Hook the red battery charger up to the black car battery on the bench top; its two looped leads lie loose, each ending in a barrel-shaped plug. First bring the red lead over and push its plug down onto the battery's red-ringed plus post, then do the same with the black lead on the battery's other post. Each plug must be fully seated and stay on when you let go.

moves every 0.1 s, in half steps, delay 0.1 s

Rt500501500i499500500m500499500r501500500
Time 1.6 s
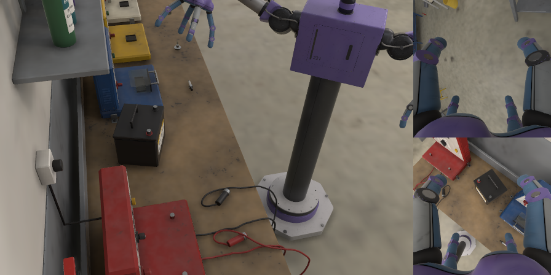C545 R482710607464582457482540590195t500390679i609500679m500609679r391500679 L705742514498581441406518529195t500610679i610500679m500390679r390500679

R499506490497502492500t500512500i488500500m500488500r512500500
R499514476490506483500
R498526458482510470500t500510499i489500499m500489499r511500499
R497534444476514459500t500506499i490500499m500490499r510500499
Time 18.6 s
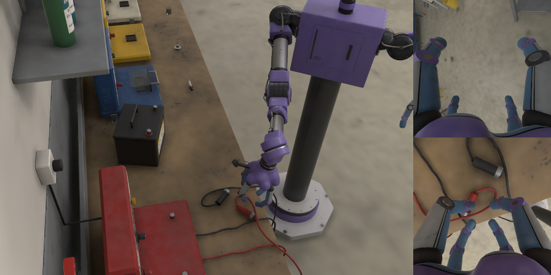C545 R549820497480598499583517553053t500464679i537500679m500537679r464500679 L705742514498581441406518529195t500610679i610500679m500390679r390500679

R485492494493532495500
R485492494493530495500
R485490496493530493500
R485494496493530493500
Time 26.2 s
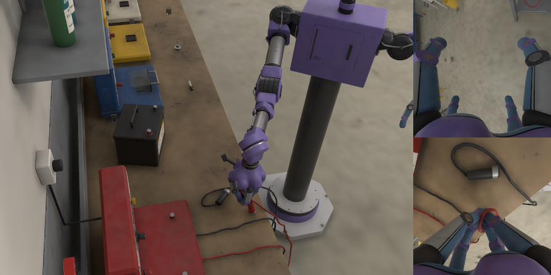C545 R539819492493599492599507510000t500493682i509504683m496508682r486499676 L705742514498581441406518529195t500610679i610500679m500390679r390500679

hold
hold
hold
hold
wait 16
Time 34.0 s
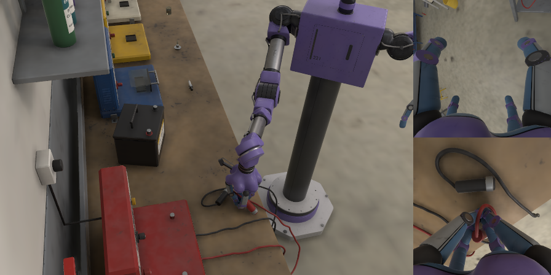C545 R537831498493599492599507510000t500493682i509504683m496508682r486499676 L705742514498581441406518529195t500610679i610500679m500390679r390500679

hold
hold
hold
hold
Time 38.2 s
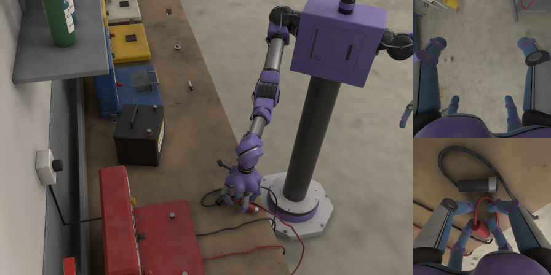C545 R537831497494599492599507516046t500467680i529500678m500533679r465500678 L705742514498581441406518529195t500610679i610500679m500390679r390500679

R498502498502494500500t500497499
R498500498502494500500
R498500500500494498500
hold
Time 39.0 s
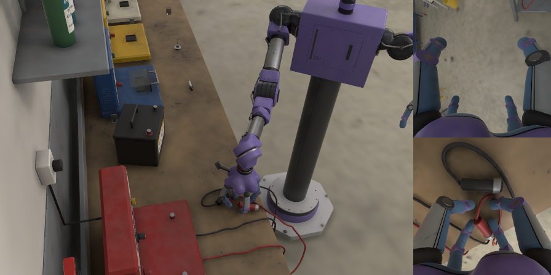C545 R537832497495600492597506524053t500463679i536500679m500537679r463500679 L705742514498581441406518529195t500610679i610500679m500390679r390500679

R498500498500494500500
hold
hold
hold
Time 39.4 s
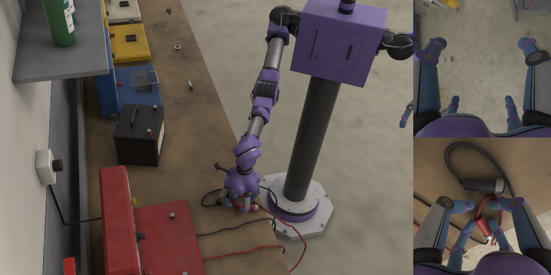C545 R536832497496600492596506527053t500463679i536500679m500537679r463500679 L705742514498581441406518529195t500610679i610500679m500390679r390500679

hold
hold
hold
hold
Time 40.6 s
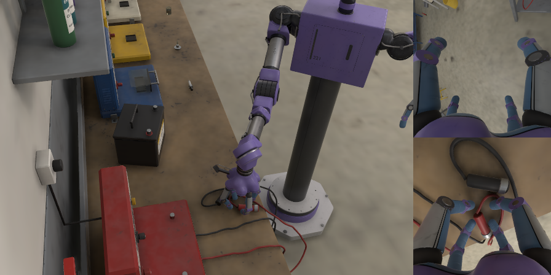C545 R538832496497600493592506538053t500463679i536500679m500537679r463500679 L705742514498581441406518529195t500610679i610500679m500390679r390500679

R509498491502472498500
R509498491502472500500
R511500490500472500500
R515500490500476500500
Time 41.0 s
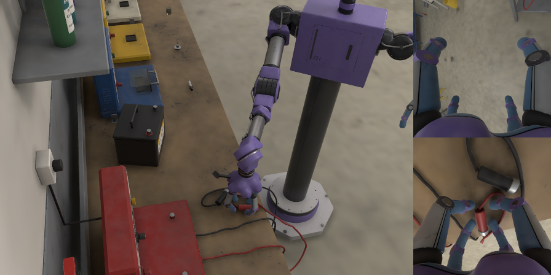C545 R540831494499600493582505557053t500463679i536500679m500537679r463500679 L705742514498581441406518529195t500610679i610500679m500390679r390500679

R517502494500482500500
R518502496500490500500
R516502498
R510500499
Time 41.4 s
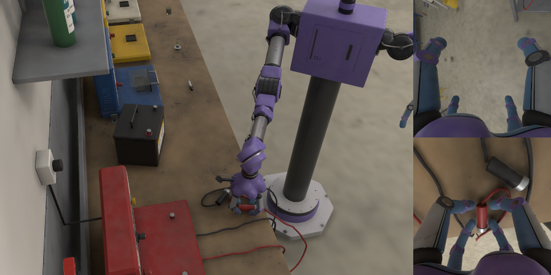C545 R543832492499600493575505566053t500463679i536500679m500537679r463500679 L705742514498581441406518529195t500610679i610500679m500390679r390500679

hold
R500502502
hold
hold
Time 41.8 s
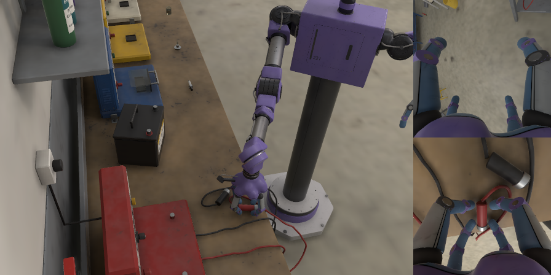C545 R544832493499600493575505565053t500463679i536500679m500537679r463500679 L705742514498581441406518529195t500610679i610500679m500390679r390500679

hold
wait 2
R498504500
R498508498t500505500i496500500m500495500r505500500
R498508498
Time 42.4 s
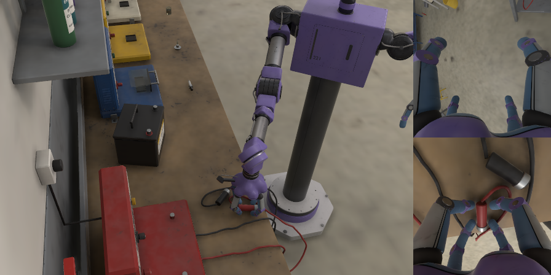C545 R544833493500600493576505565053t500463679i536500679m500536679r463500679 L705742514498581441406518529195t500610679i610500679m500390679r390500679

Rt500505500i496500500m500495500
R498506500t500505500i496500500m500495500r505500500
R500508500500500500500t500505500i496500500m500495500r505500500
R500510500t500499500i496500500m501500500r505500500
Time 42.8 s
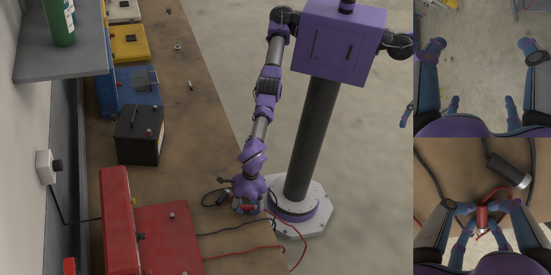C545 R544833492500600494575504565042t500470679i531500679m500531679r469500679 L705742514498581441406518529195t500610679i610500679m500390679r390500679

Rt500501500i500499500m500499500r501500500
Rt500506497i494500497m500493497r506500497
Rt500511495i488499494m500486494r513500493
R498510500t500513494i483500492m500481491r518500491
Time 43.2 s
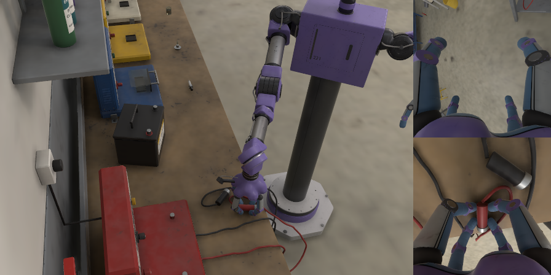C545 R544833492500600494575504565038t500472678i529501678m500530678r472500678 L705742514498581441406518529195t500610679i610500679m500390679r390500679

Ri484499493m499484493r515501493
Rt500509496m497487494r513503494
Ri487495495m495488495r511505495
Rt500509496
Ri487494495r511506495
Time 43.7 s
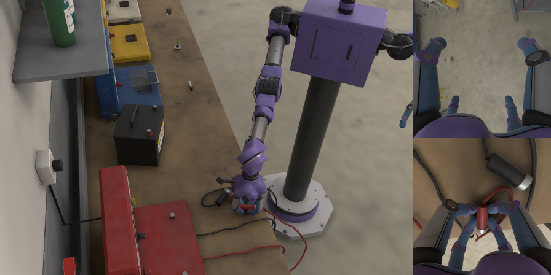C545 R544833492500600494575504566031t500474677i526503677m503525677r476497677 L705742514498581441406518529195t500610679i610500679m500390679r390500679

hold
R502504500i488493494m494488494
R500488500
R498468502i488492494r511507494
R493442509
R486428518
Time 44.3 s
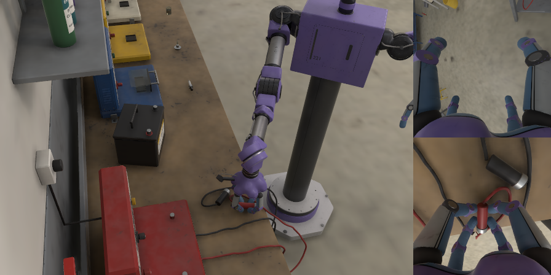C545 R543829493500600494575505566031t500475677i526503677m502525677r476498677 L705742514498581441406518529195t500610679i610500679m500390679r390500679

R486438518i487491493m493488494r511508494
R490458513
R495476507
Ri487490493m492488494r511509495
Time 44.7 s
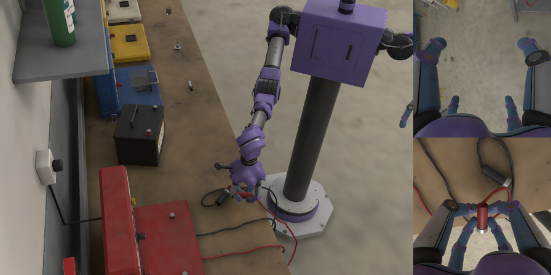C545 R541817496500600493576505565031t500475677i526503677m502525677r476498677 L705742514498581441406518529195t500610679i610500679m500390679r390500679

hold
hold
R500498500i487489493m491487494r511510494
hold
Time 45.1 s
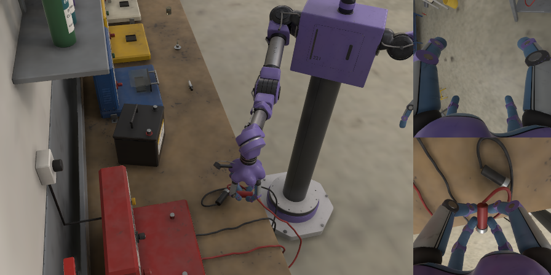C545 R541817496500600493575504565031t500474678i526503677m502526677r475498677 L705742514498581441406518529195t500610679i610500679m500390679r390500679

hold
hold
hold
hold
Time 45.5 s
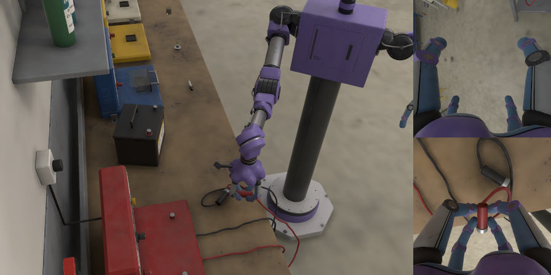C545 R541817496500600494575504565031t500475677i526502677m502526677r475498677 L705742514498581441406518529195t500610679i610500679m500390679r390500679

Rt501509495i487488493m490487493r511511494
hold
hold
hold
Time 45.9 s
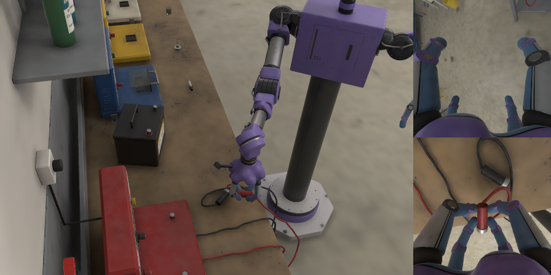C545 R541817496500600494575504565031t500475677i526502677m502526677r475499677 L705742514498581441406518529195t500610679i610500679m500390679r390500679

hold
R494480499501496506500t501509496m489487493
R488458498502494514500
R481432494501492524500
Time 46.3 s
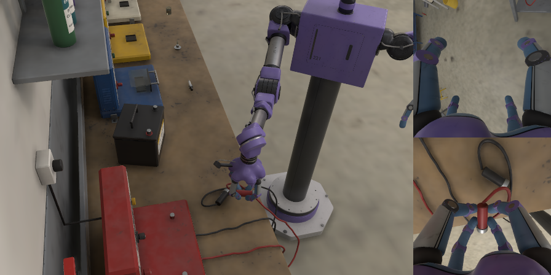C545 R540814496497600494574507567031t500475677i526502677m502526677r475498677 L705742514498581441406518529195t500610679i610500679m500390679r390500679

R475418495502490532500
R471406494503488536500
R471402494503488536500
R467402496503488536500
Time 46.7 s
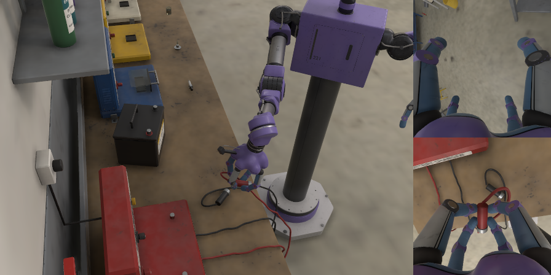C545 R533796495474596493565523572031t500475677i526502677m502526677r475498677 L705742514498581441406518529195t500610679i610500679m500390679r390500679

R463404497503490538500
R456410504503492538500
R451416511503494538500
R442424520503496540500
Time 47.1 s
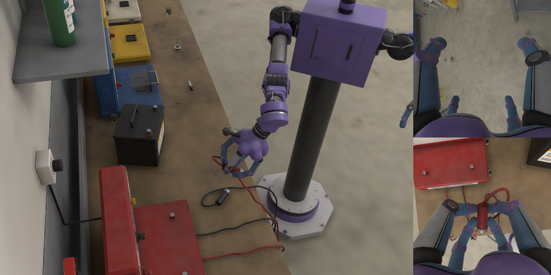C545 R524775495450586491552538577031t500475677i526502677m502526677r475498677 L705742514498581441406518529195t500610679i610500679m500390679r390500679

R435432525501498540500
R428440532501502540500
R420444539499504540500
R417454545499506538500
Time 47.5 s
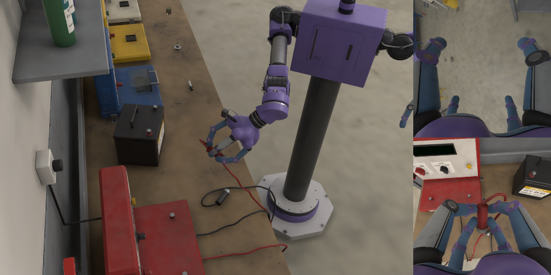C545 R509760501428569491539551577031t500475677i526503677m502526677r475498677 L705742514498581441406518529195t500610679i610500679m500390679r390500679

R416464550499508536500
R414470552499510534500
R413474556499512534500
R413482562501512534500t500509496i487497494m499486493r514502493
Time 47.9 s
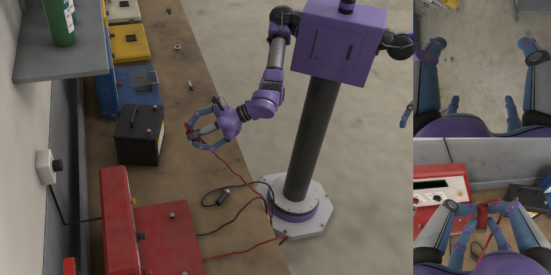C545 R490752511412548495529561573031t500475677i525503677m500526677r474498677 L705742514498581441406518529195t500610679i610500679m500390679r390500679

R416492566501510534500
R420502569502510532500
R425514575502512530500
R432526578504514528500
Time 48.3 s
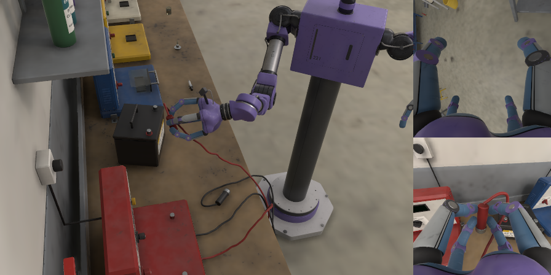C545 R471750526404526503520567571029t500476677i525506677m502524676r475496677 L705742514497581441406518529195t500610679i610500679m500390679r390500679

R438536581503514524500
R444540582503512522500
R446542582505512522500
R451550571504512518500
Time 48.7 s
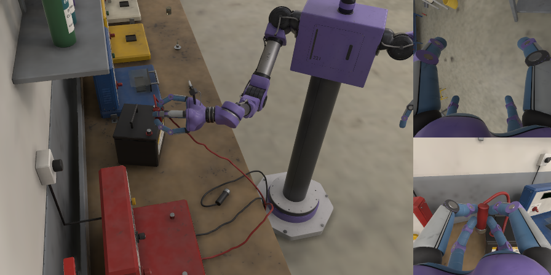C545 R458757543401509512515569571029t500476677i525506677m502524676r475496677 L705742514497581441406518529195t500610679i610500679m500390679r390500679

R459554554502508514500
R472548530501504508500
R483536512
R492520503502502500500
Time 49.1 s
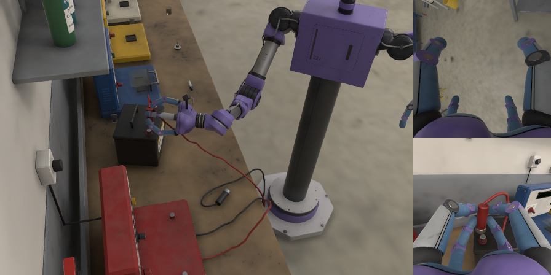C545 R450767553401500517512570571028t500476677i525506677m502524676r475496677 L705742514498581441406518529195t500610679i610500679m500390679r390500679

hold
hold
hold
R496508503504500499500
R492518503506500497500
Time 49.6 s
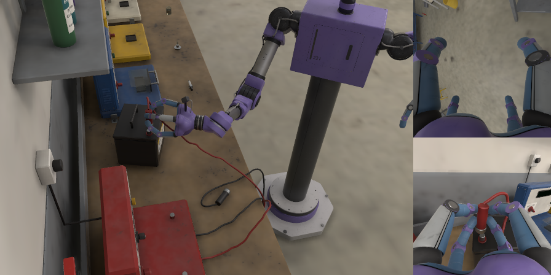C545 R449769553402501518513569571028t500476677i525506677m502524676r475496677 L705742514498581441406518529195t500610679i610500679m500390679r390500679

R493524505508500497500
R493522505510498497500
R494520503508498499500
R498514500
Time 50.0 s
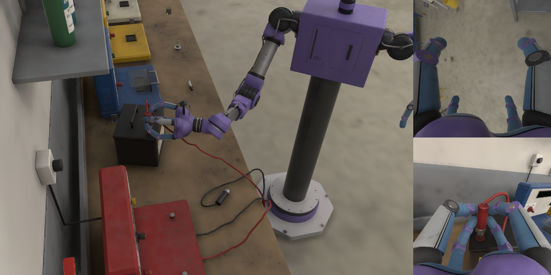C545 R448774554402502517514564575028t500476677i525506677m502524676r475496677 L705742514498581441406518529195t500610679i610500679m500390679r390500679

R500512500
R500510500
R498512502
R498514500
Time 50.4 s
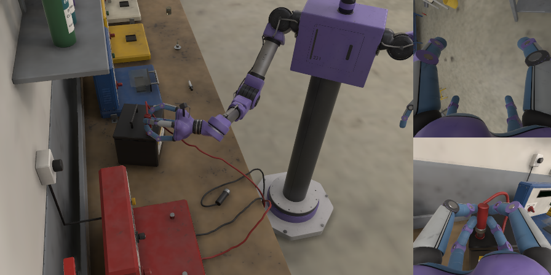C545 R448776554402501517514564576028t500476677i525505677m503523676r476496676 L705742514498581441406518529195t500610679i610500679m500390679r390500679

R498516500
R500516500
hold
R500514500
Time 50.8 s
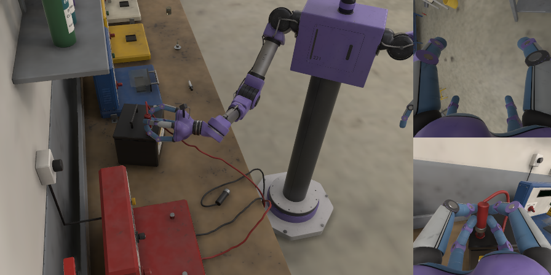C545 R448777554402500517514564576026t500475677i525505677m505521675r478494676 L705742514498581441406518529195t500610679i610500679m500390679r390500679

hold
R500512500
R500506500t500510495m495490495r511507495
R500498500
R500496500
R500494500
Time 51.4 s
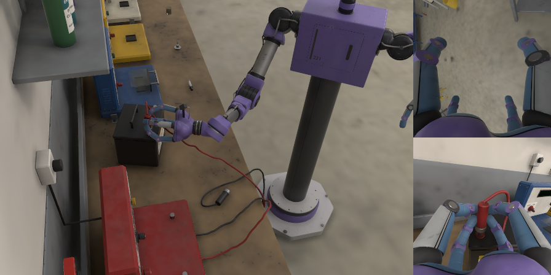C545 R448777554402501517514564576026t500476677i525505677m505521675r478494676 L705742514498581441406518529195t500610679i610500679m500390679r390500679

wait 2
R500498500t500507497i489494495m495491496r510506496
R498502500t500505498i493494497m495494498r506506498
Rt500503499i495494498m495497499r504506499
R498502500500500500500i496496499m496498499r503504499
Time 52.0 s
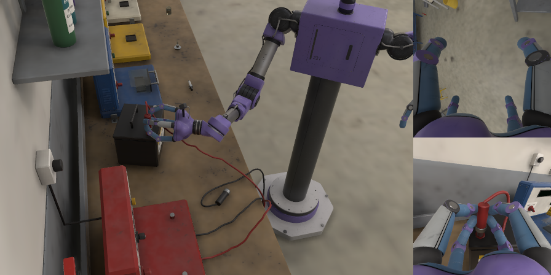C545 R448777554402501518514564576026t500476677i525506677m505522676r478494676 L705742514498581441406518529195t500610679i610500679m500390679r390500679

Rt500499500i500496500m496502500r499504500
R498502500t500491500i508496501m496510501r490504501
Rt500486501i513496501m496515502r485504502
Rt500487501i513496502m496515503r485504502
Rt500493501i510496502m497513503r491503502
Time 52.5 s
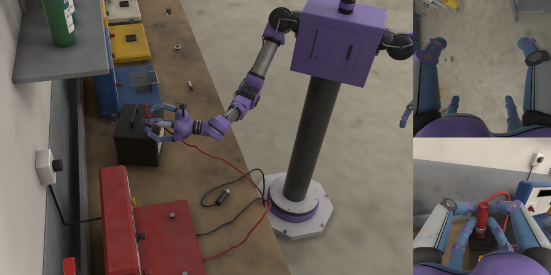C545 R447777554402501518515564576042t500468678i531504678m502529677r469497677 L705742514498581441406518529195t500610679i610500679m500390679r390500679

Ri503497501m497510502
Rr500501500
Ri499500500m498506501
hold
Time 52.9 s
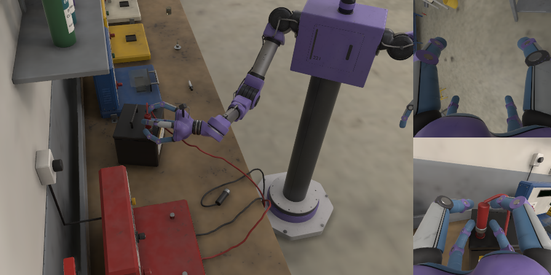C545 R447777554402501518515563576060t500461679i539500679m500540679r461500679 L705742514498581441406518529195t500610679i610500679m500390679r390500679

R500502500498500500500m498503501
R500502500488500502500m499502500
R502500498480500505500
R510500497484500504500m499501500
R522502495
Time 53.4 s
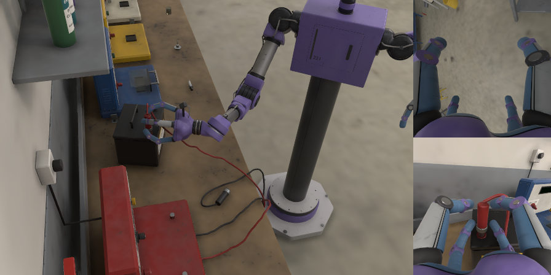C545 R447777554402501518514569571060t500461679i539500679m500541679r461500679 L705742514498581441406518529195t500610679i610500679m500390679r390500679

R533500494m499501501
R541498492
R551494489
R555490489
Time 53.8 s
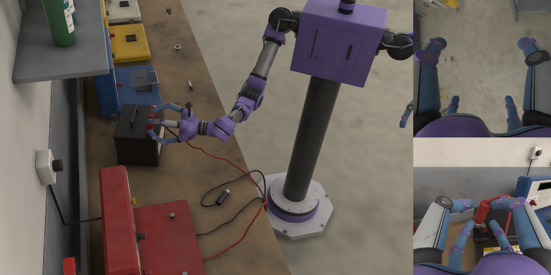C545 R454777553402502517513571569060t500461679i539502679m500540679r460499679 L705742514498581441406518529195t500610679i610500679m500390679r390500679

R545488492i501497500m499500500
R531490494
R516496496i502496500m499500500
R508498497m499500500
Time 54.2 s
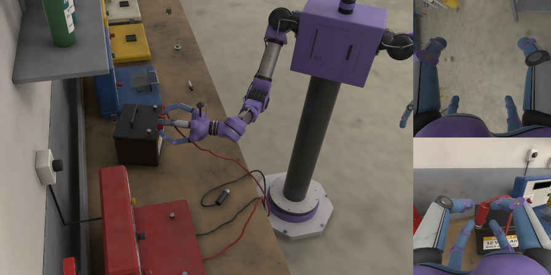C545 R464775551402502517513571569059t500461679i537502678m500540679r461500679 L705742514498581441406518529195t500610679i610500679m500390679r390500679

hold
Ri503497501
Ri503497501
Ri503496501m500500499r501501500
R498500502i503496501
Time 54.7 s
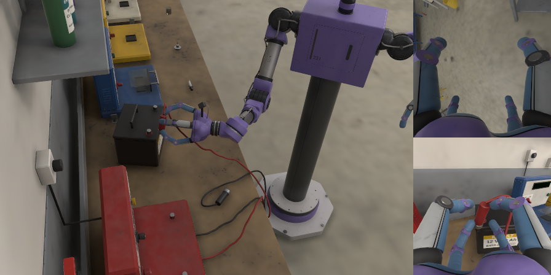C545 R465774551402501517513571569058t500461679i538501678m499539679r461500679 L705742514498581441406518529195t500610679i610500679m500390679r390500679

R491500505i504496501
R481498511i504497501r501501499
R478498513m500502501
R476498515
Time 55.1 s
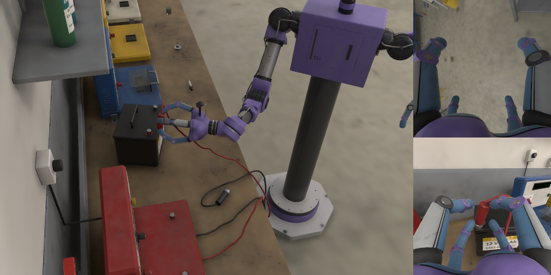C545 R462774552402501518513571569057t500461679i538500678m500538678r462500679 L705742514498581441406518529195t500610679i610500679m500390679r390500679

R474498516r500501500
R474498514
R476498513
R478496513
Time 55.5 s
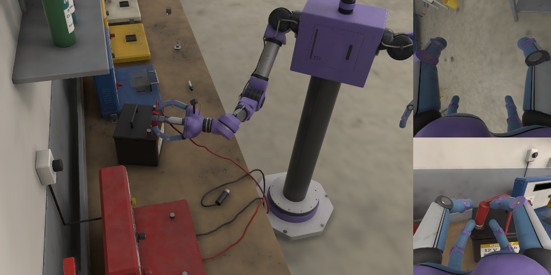C545 R457774555402502518513571569058t500461679i539500679m500539679r462500678 L705742514498581441406518529195t500610679i610500679m500390679r390500679

R480498513i503498502m499501501r500501501
R483498510
hold
Ri503497501
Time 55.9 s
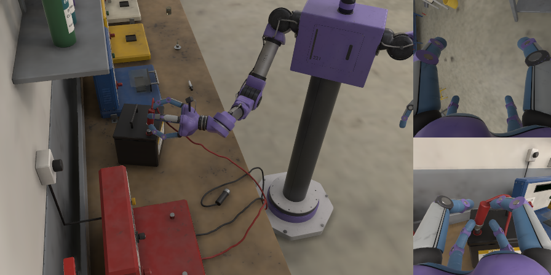C545 R453774557402502518514571569058t500461679i539500679m500539679r462500679 L705742514498581441406518529195t500610679i610500679m500390679r390500679

R498500500
R498500500
Ri503497500m500501500r499500500
hold
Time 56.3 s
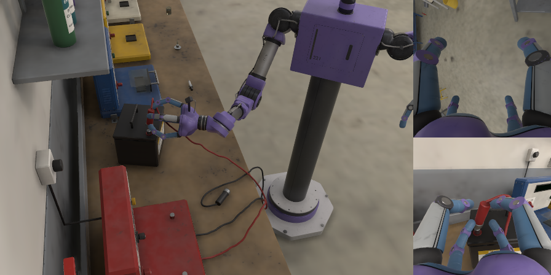C545 R453774557402502518514571569058t500461679i539500679m500539679r462500679 L705742514498581441406518529195t500610679i610500679m500390679r390500679

Rt500501499i499498499m500498499r502500499
R500506500t500502500i500498501r502500500
R498510500502500500500i500498501
R498514500r502500500
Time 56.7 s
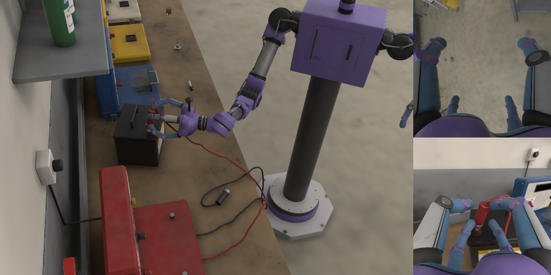C545 R453775557402502518514571569055t500462679i537500679m500537678r462500679 L705742514498581441406518529195t500610679i610500679m500390679r390500679

R498512500
R496512499i501498500m500501501r502501499
R491508495
R487506494
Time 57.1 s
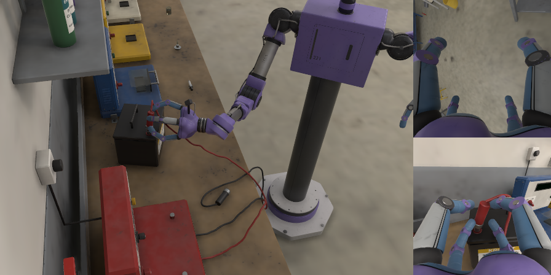C545 R452777557402502518514571569054t500463679i539500680m500537679r463499679 L705742514498581441406518529195t500610679i610500679m500390679r390500679

R487504492i498499499
R485502492i497499499
R485500492i496499499r499500500
R487502492i496500499
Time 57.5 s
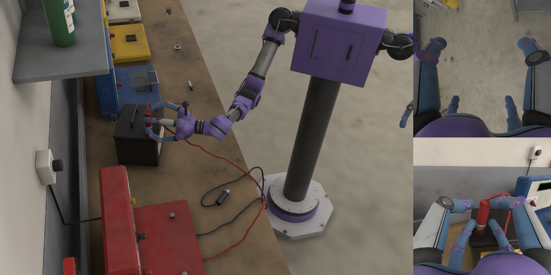C545 R449777555402502518514571569054t500463679i540499680m500537679r464500679 L705742514498581441406518529195t500610679i610500679m500390679r390500679

R489502491i496500499
Ri496500499m499502500
R496500499
Ri496499498
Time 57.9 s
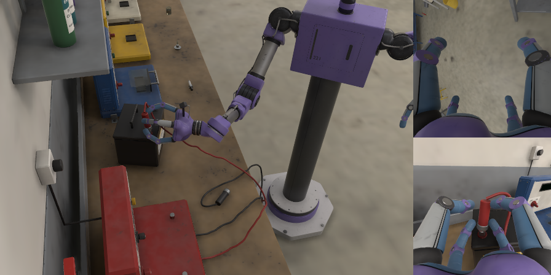C545 R447777554402502518514571570054t500463679i539500679m501537679r463500679 L705742514498581441406518529195t500610679i610500679m500390679r390500679

Ri496499498
hold
Ri496499499
Rm498502501
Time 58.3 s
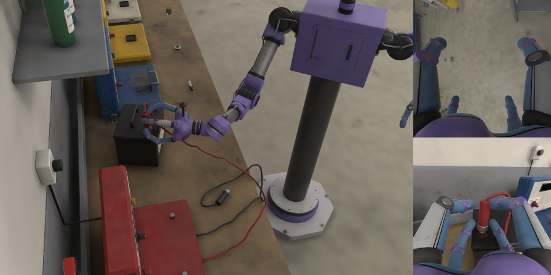C545 R447777554402502518514571570054t500463679i537500678m501537679r463500679 L705742514498581441406518529195t500610679i610500679m500390679r390500679

R498502498500500500500t500502500i498500500m499499500r501500500
R498500498498508500500t500505498i494500498m499494498r506500498
R498498498496514499500t500507498i491500497m500491497r509500497
R497498496494518499500t500508497i488499496m500490496r511500496
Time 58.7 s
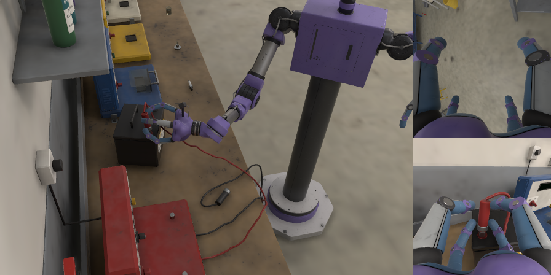C545 R447777554402502522517571568047t500466678i536501678m500533678r466500678 L705742514498581441406518529195t500610679i610500679m500390679r390500679

R496496499494522499500t500503499i494499498m500496499r505500499
R496496499494522499500t500504499i493499498m499495499r507500498
R498494500494518499500t500501500i497499499m499498500r504501499
R498494502496514501500t500503499i494499498m499496498r507501497
